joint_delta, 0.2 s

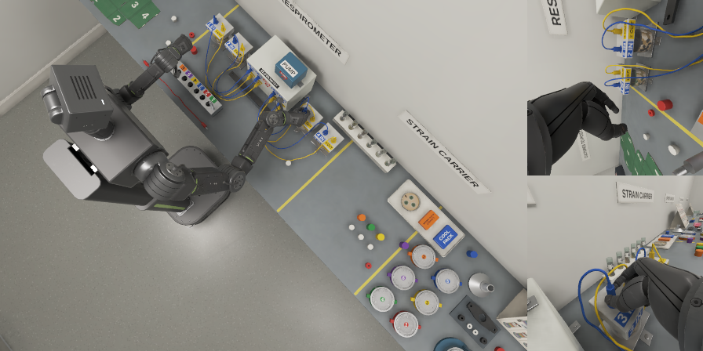R joints 26 19 -27 71 -29 -50 126, 675 -274 133, 74 19 -65, 33 -94 10, 3, tips 13 29 104, 13 53 105, 6 37 56, -9 35 49, -18 34 45. L joints -2 12 -9 122 -25 -76 -17, 472 295 194, 15 69 -70, -98 21 0, 12, tips 12 -22 104, 13 -57 105, 5 -36 62, -8 -34 55, -18 -33 49. Torso joints 858. Base. Camera 216 -497 1428, 9 10 -99, 73 -68 0

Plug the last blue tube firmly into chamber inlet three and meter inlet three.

R497500501497493508511497t501504499i501495498m500500501r500500500l500500500 L500500500500500500500501t500500500i500500500m500500500r500500500l500500500 B500500500
